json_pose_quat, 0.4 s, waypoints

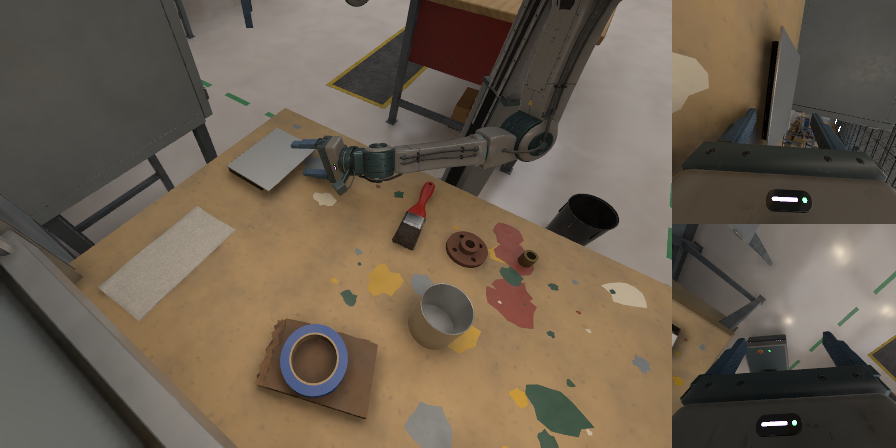R 725 -240 204, 0 0 -100, 0 -100 0, 110. L 624 262 53, 80 -52 -31, 26 -17 95, 78. Camera 653 861 596, -12 -57 -81, -98 17 2
{"right": {"position": [0.725, -0.240, 0.204], "rotation": [0.000, 1.000, 0.000, 0.000], "gripper": 0.110}, "left": {"position": [0.624, 0.262, 0.053], "rotation": [0.515, 0.712, 0.387, 0.280], "gripper": 0.078}}

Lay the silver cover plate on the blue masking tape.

{"left": {"position": [0.625, 0.263, 0.059], "rotation": [0.528, 0.703, 0.381, 0.287]}}
